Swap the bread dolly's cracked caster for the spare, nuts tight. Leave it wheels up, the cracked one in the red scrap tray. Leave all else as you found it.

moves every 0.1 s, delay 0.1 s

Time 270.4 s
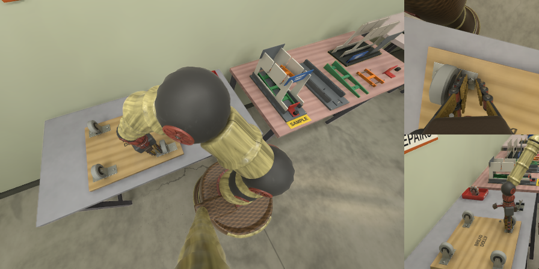C565 R441683313508600503425508434021e504538283

hold
R501503500501506501500
R501507501501510501479
R502506500501508501500
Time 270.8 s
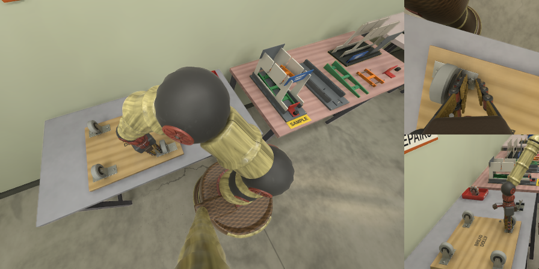C565 R441684313508600503424508435021e504538283

hold
hold
hold
hold
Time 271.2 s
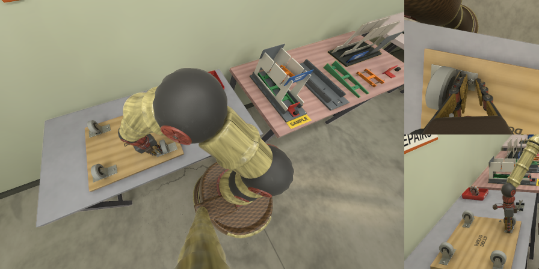C565 R441685313507600504420508441020e503539284

hold
hold
hold
hold
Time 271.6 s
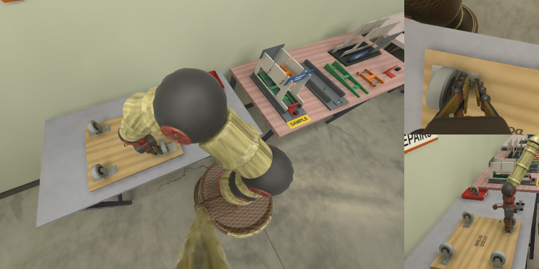C565 R441685313507600504420508441013e503539284

R500498500500502500500
R501498500501514501500
R501498500502530501500
R501498499503545502500
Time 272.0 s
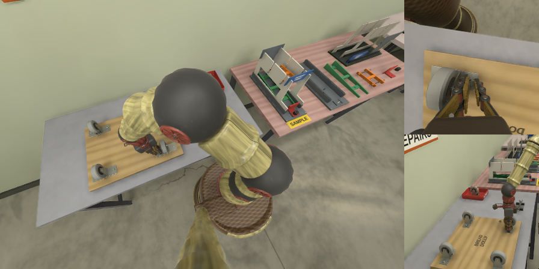C565 R441685313507600504415508447012e503539284

R501498499504555502500
R501498499505560502500
R501498499505561502500
R501498499505561503500
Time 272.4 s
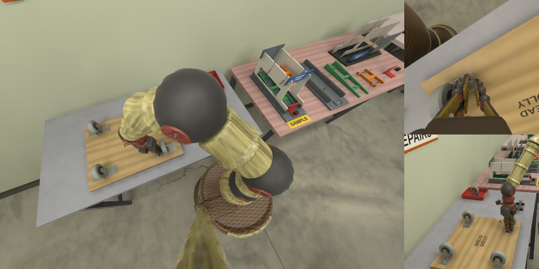C565 R441686313508600503402507518012e503539284

R501498499505561503500
R501498499504561503500
R501498499505561502500
R501498499505561502500
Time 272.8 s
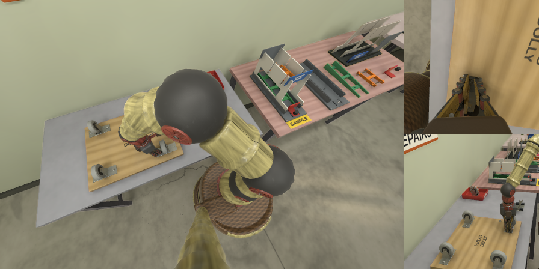C565 R441686313507600502451501587012e503540284

R501498499505561503500
R501498499505561503500
R501498499505561502500
R501498499505561502500
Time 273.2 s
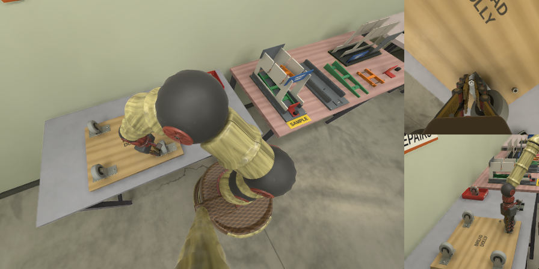C565 R441686313507600503536495593012e504540284

R501498499505561502500
R501498499505561502500
R500498499505562502500
R500498499505562502500
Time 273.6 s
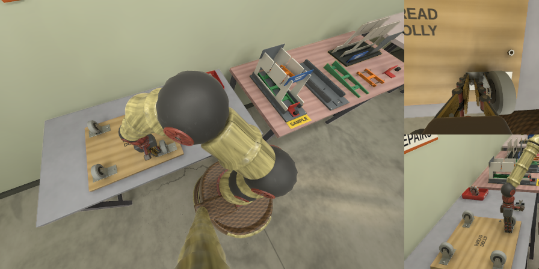C565 R441686313507600503594492532012e504540284

R500498499506562502500
R500498499506562502500
R500498499505561502500
R500498499505552502500
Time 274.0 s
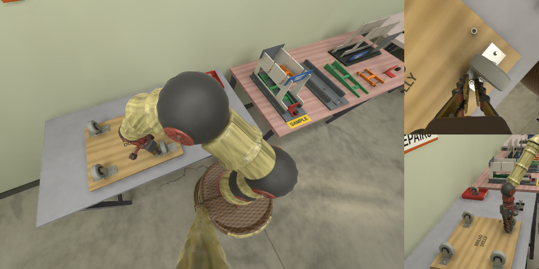C565 R441686313507600502585495448012e504540284

R500498499504541501510
R500498499503524501509
hold
R501498500501502500500
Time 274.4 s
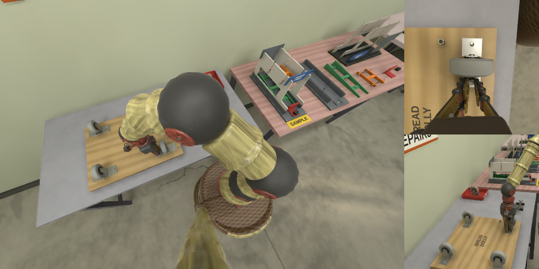C565 R441686313507600502542499409012e504541283

hold
R500498501
hold
hold
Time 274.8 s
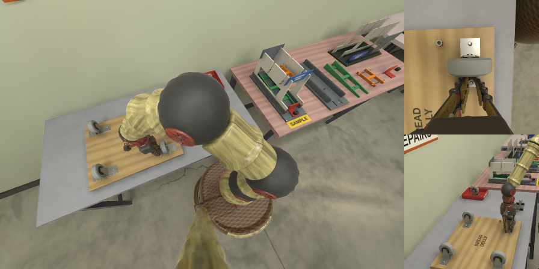C565 R441686313507600503540500408020e504541284

R501493501500480499500
R501489501499460498500
R500489501498446498500
R499489501497442498500
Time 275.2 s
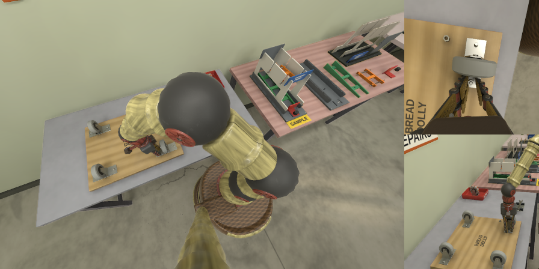C565 R442685313508600503562497422021e505540283

R503497499496444497500
R501500499497451498500
R501504500498470499500
R502507500499489499479
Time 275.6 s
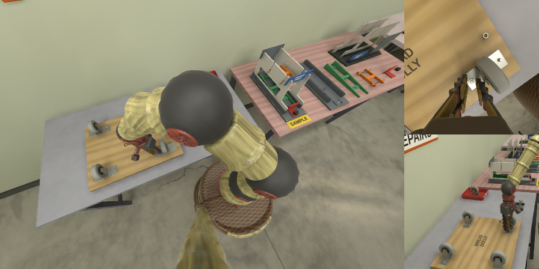C565 R441683314508600504599493489021e505539283

R502506500
hold
hold
hold
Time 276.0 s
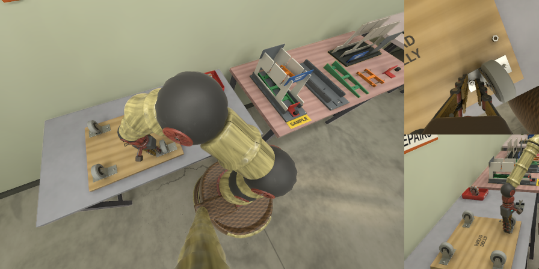C565 R441685314508600504600492498015e504540284

R501498499
hold
hold
R501498499501503501500
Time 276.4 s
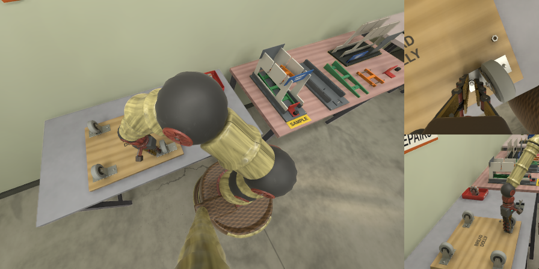C565 R441685314508600504600492498013e503540284

R501498499502518501500
R501498499503535502500
R501498499503544502500
R500498499503543503510
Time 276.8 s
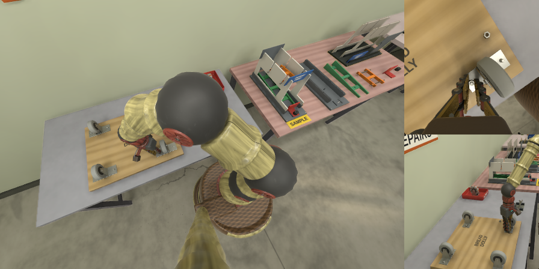C565 R441685314508600504596493474013e503540283

R500498499502528502508
hold
R500498499501502501500
hold
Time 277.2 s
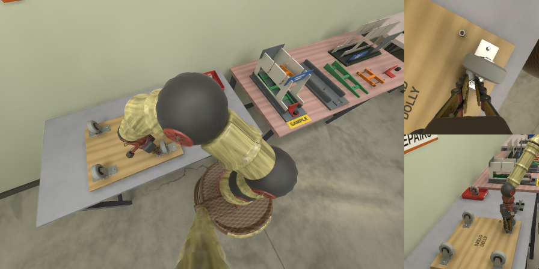C565 R441685314508600504578496438017e503541283

hold
hold
hold
R502498500500498500500
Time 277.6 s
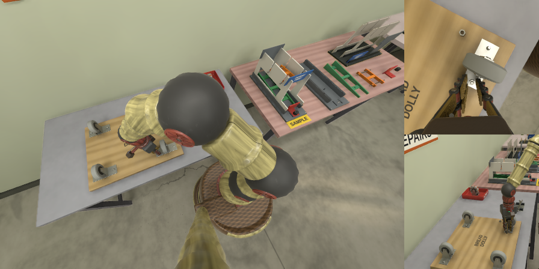C565 R441685314508600504578497437021e504540283

R502498499499496500479
hold
R501499499
hold
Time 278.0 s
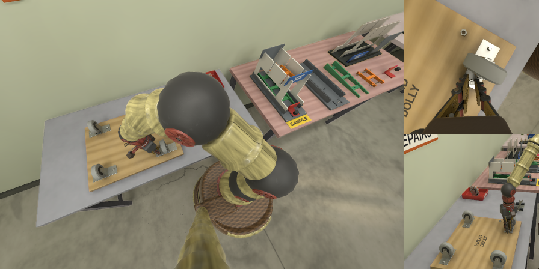C565 R441685314508600504580496440014e504540283

hold
hold
R501499500500503500500
R501499500502518501500
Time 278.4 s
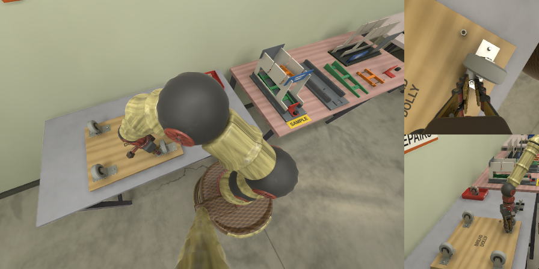C565 R441685314508600503580496440013e504540284

R501499500503535502500
R501499500504544502500
R501499500503543502510
R500499500502529502508
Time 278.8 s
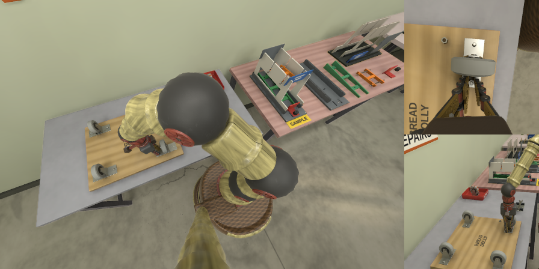C565 R441685314508600503543500410013e504541284

hold
hold
R501499500501501500500
hold
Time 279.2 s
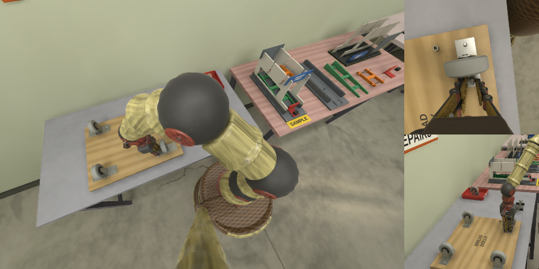C565 R441685314507600503527501404021e504541284

hold
hold
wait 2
R500490500500499500503
R498482502500498500500
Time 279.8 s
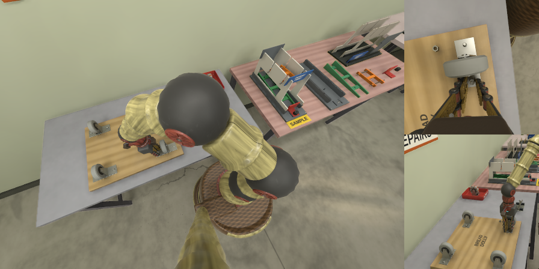C565 R441685314508600504526502403021e504541283

R492478510499491501500
R488480518498482501500
R487484527498471501500
R491488531497462501500
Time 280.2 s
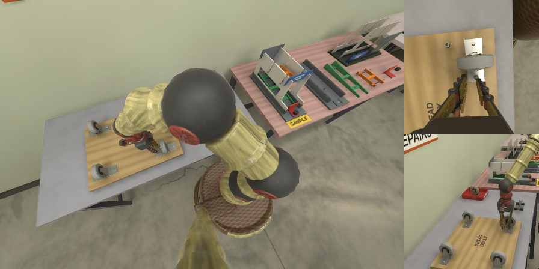C565 R438678318506600503539500408024e506539284

R498491531497457502500
R505493528498455503500
R510494524499455503500
R513494521499455503500
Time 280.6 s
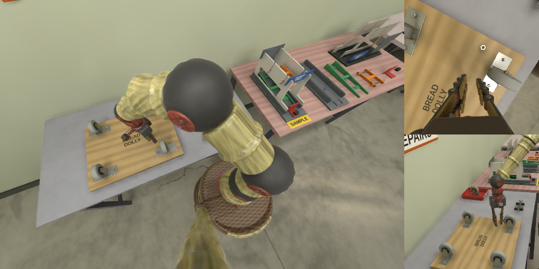C565 R436675330502600501583498445024e507539289

R517496518500455503500
R521497516500455504500
R527499513501455504500
R531500510501456504500
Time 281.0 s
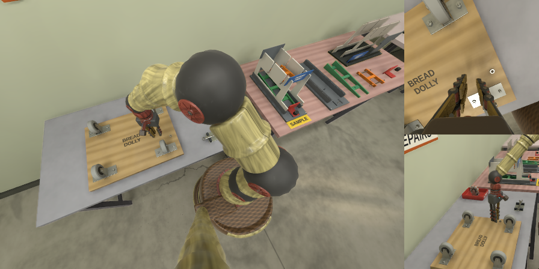C565 R442674338497600499600503506024e511538291

R534505503501462503500
R531508499502470502500
R523511497502481501500
R514512497501490500500
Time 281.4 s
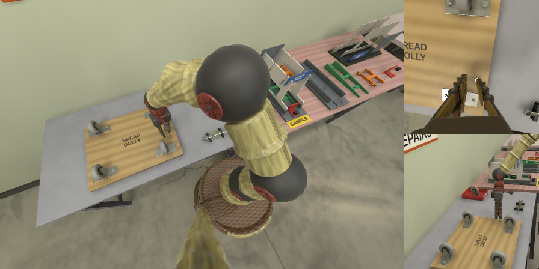C565 R454676340492600497582508556024e518536291

R506507498
hold
hold
R502498499
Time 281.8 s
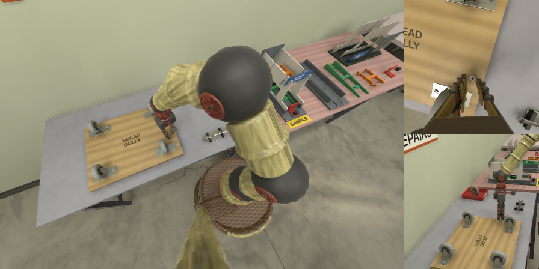C565 R458680340493600497577508564024e519537291

hold
hold
R501505501500499500500
R501512502
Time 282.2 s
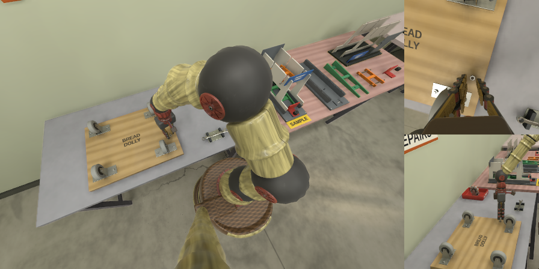C565 R458680340493600497577508563024e519537292

R501515502
R500513501
R501507499
hold
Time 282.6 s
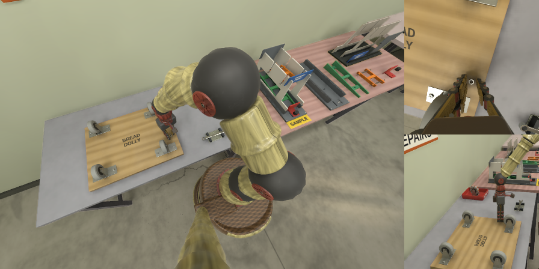C565 R458686341493600497576508564024e516539294

hold
R501500499500500501476
hold
hold
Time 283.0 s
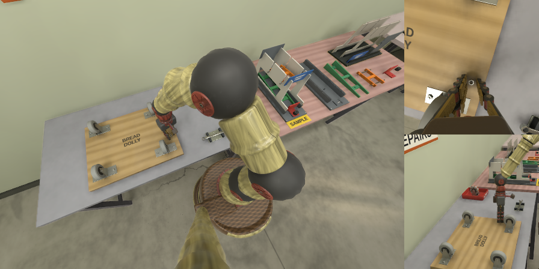C565 R458686341493600497576507564024e516539295

hold
hold
hold
hold
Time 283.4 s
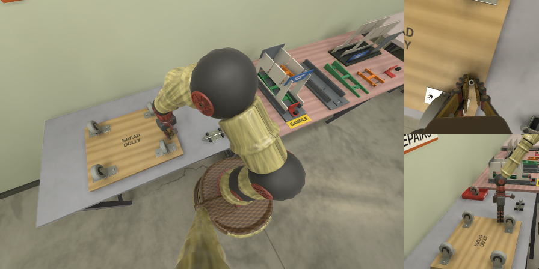C565 R457686341492600497576508564014e515539295

hold
hold
hold
R503490497
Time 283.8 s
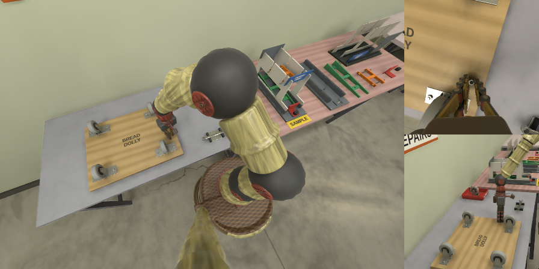C565 R458686341492600497576508564013e516539295

R505482493
R511474483
R517473472
R518476466
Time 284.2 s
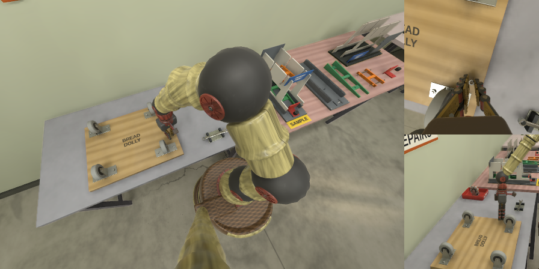C565 R460681337492600497576508564012e521536290

R516483465
R508493472
R502500482
R499502492
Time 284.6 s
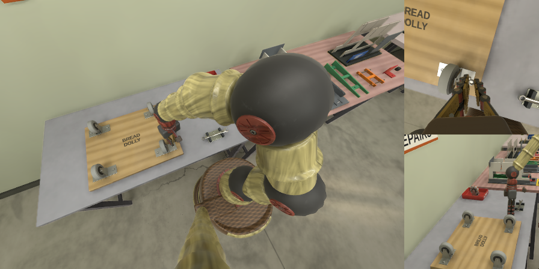C565 R465674325492600498576508564012e529531280

hold
hold
hold
hold
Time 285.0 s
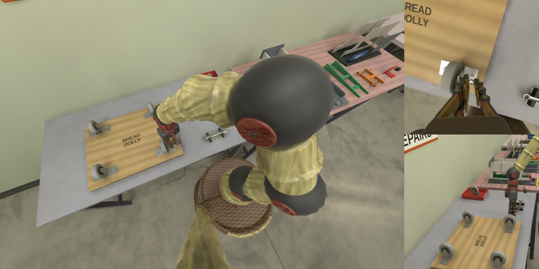C565 R465675323492600497576508564012e530531279

R501499499
hold
R500500499
hold
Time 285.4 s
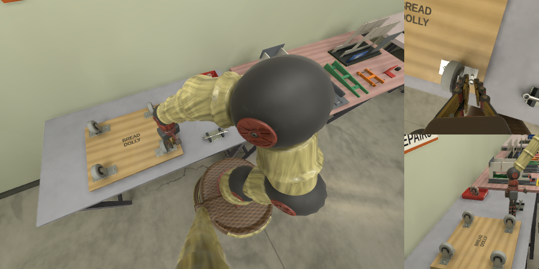C565 R465675323492600497576508564012e530532279

hold
hold
R501506500
R500515501
R500519502
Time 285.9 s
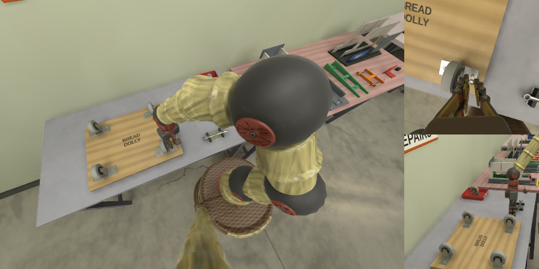C565 R464676323492600497576508564012e529532280

R499515501
R501511500
R502507499
R502503499
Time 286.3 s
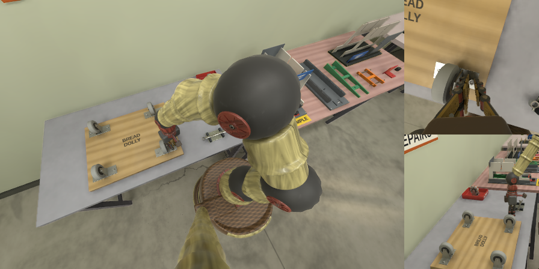C565 R464683323492600497576508564012e524534283

R501501499500503500500
R501501499498520499500
R501501499496539499500
R501501499495552499500
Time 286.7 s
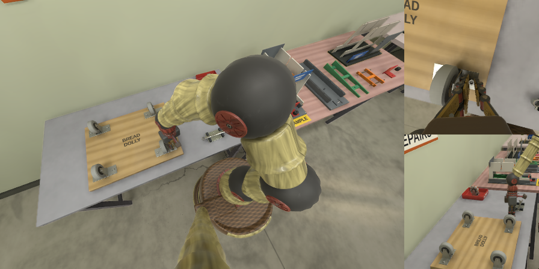C565 R464684323492600497583508555012e523535284

R501501499495558499500
R501501499495561499500
R501501499494562498500
R501501499494562498500
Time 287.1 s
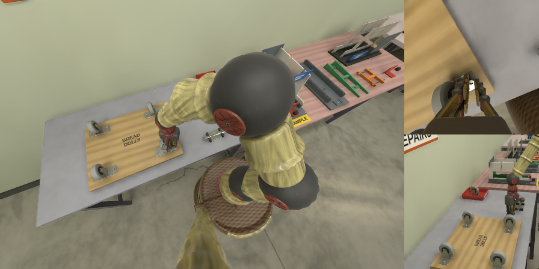C565 R464684323492600498598507479012e523534285

R501501499494562499500
R501501500495562499500
R501501500494561498500
R501501500494557498500
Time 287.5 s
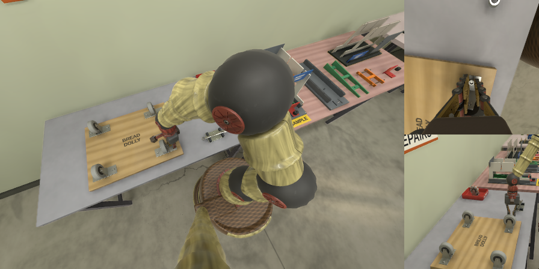C565 R464684323492600498546502411012e522534285

R501501500495550499500
R501498500497531500500
R501495500498513500500
hold
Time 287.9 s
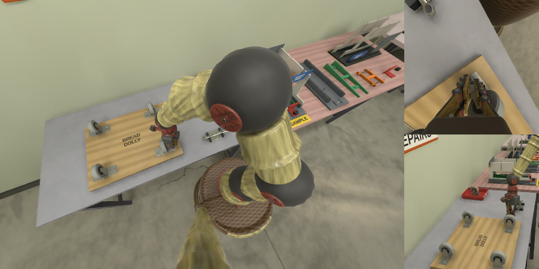C565 R464684323492600498481496402012e522533286

hold
R501495500500500501510
R501495500500500500509
hold
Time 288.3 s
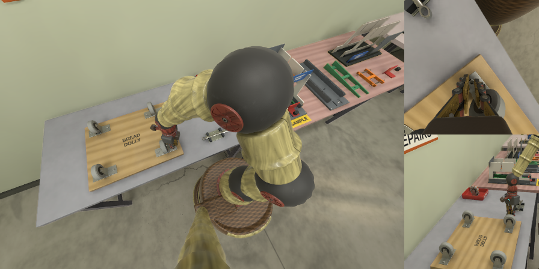C565 R464684323493600497479496402012e522533285

hold
R502495500500500501500
hold
R502495501500499501500
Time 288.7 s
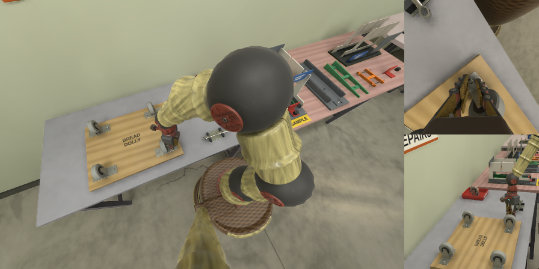C565 R464684323493600496479495402020e522533285

R502493501501495500500
R501491501502488500500
R501490501503469501500
R501490501505450502500
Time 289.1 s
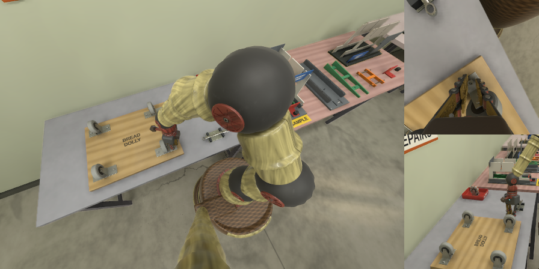C565 R465683323493600496491495400021e523533285

R501492501506441502500
R503499499505439502500
R502500500505439502500
R502499500505439502500
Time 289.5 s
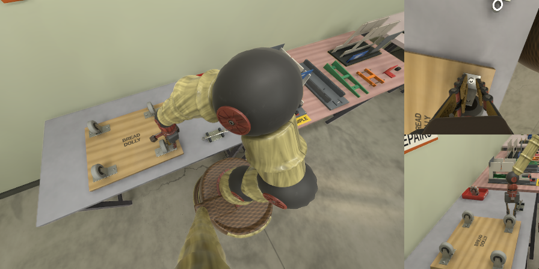C565 R464681324492600497568503427021e524532284

R502499499505439501500
R502499499505439501500
R500498499505439502500
R500498499505440502500
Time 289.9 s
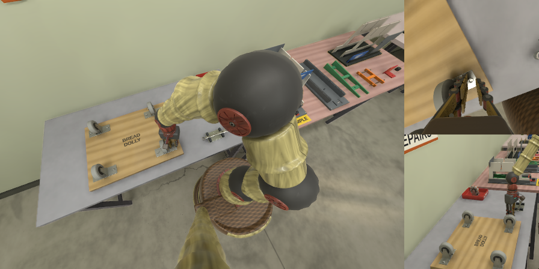C565 R464682323493600497600507506021e524533284

R501498499505440502500
R503499499505439502500
R502499500505439502500
R502498500505439502500
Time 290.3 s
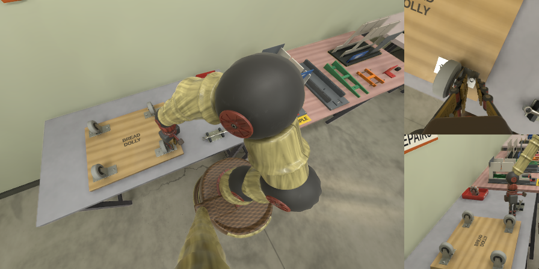C565 R464682323492600496559507581021e525534283

R500498499506439502500
R500498499506439502500
R500499499505439501500
R500498499505439501500
